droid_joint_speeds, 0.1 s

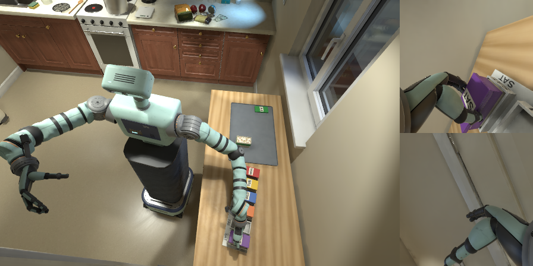R joints 91 52 -35 91 105 -54 97, 499 -8 695, -7 97 -24, 98 11 15, 81, tips 13 -10 103, 18 89 104, 3 90 105. L joints -10 53 12 90 59 -53 -1, 385 600 77, 7 32 -94, -100 5 -6, 53, tips 13 -6 104, 18 -71 105, 3 -72 105. Torso joints 351. Base. Camera 577 420 1279, -54 -13 -83, -26 97 2

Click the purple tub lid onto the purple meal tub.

[0.01, -0.01, -0.01, -0.01, -0.01, 0.00, 0.00, 0.00, 0.000, 0.000, 0.000, 0.000, 0.000, 0.000, 0.000, 0.000, 0.000, 0.01, 0.00, 0.00, -0.01, 0.01, 0.01, -0.01, 0.35, 0.006, -0.033, 0.000, 0.001, 0.011, 0.000, -0.001, 0.009, 0.002, 0.000, 0.000, 0.000, 0.00]
